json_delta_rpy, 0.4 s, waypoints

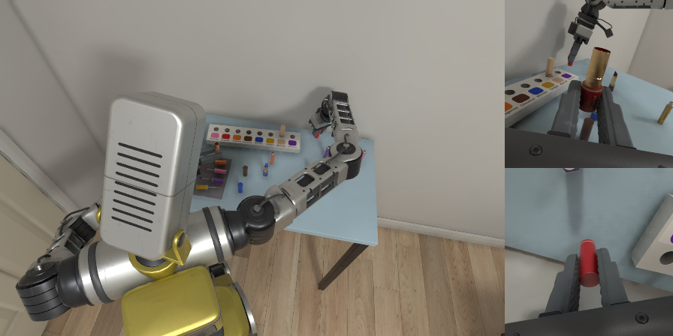R 426 -639 55, 20 1 -98, -9 100 0, 18. L 393 -223 149, -2 -100 0, -100 2 0, 18. Base. Camera -216 -89 999, 50 -22 -84, -35 -94 3

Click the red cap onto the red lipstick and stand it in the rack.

{"right": {"position": {"x": -6.1, "y": 81.6, "z": 67.0}, "rotation": {"roll": -1.2, "pitch": 3.3, "yaw": 25.1}, "grip": 0.00}, "left": {"position": {"x": 0.4, "y": 0.3, "z": 0.4}, "rotation": {"roll": 0.1, "pitch": -0.3, "yaw": 0.0}, "grip": 0.00}, "base": {"forward": 0.0, "left": -0.1, "turn_left": 0.0}}
